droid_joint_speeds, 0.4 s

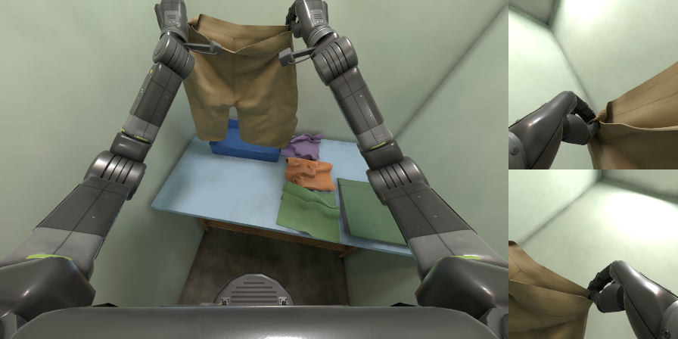R joints 65 21 -35 90 3 -37 41, 690 -103 558, 90 24 -37, 36 9 93, 0, tips 11 50 120, 21 52 124, 4 58 127, -12 50 122, -28 51 109. L joints 68 18 -34 77 -22 -44 53, 747 210 549, 91 15 -37, -37 -6 -93, 0, tips 13 -45 122, 17 -59 126, 3 -55 125, -13 -50 122, -27 -52 109. Torso joints 379. Base. Head 0 50. Camera 72 0 666, 64 0 -77, 0 -100 0

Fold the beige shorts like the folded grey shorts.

[0.00, 0.00, 0.00, 0.00, 0.00, 0.00, 0.00, 1.00, 0.000, 0.000, 0.000, 0.000, 0.000, 0.000, 0.000, 0.000, 0.000, 0.000, 0.000, 0.000, 0.000, 0.000, 0.000, 0.00, 0.00, 0.00, 0.00, 0.00, 0.00, 0.00, 1.00, 0.000, 0.000, 0.000, 0.000, 0.000, 0.000, 0.000, 0.000, 0.000, 0.000, 0.000, 0.000, 0.000, 0.000, 0.000, 0.000, 0.000, 0.000, 0.000, 0.00, 0.00]
